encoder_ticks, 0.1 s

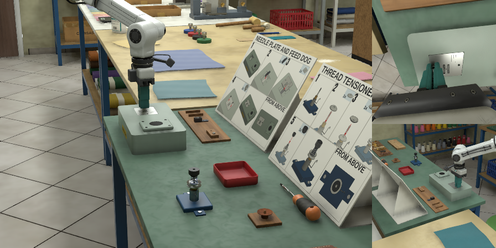R joints -59 83 116 100 -77 -67 129, 735 62 75, 0 0 -100, 9 -100 0, 7. Torso joints 560. Camera 412 -1817 638, 23 92 -32, 97 -24 -1
1377,2988,3363,3191,1169,1290,3519,7,560

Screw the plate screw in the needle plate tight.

1384,2998,3370,3190,1165,1295,3651,22,560
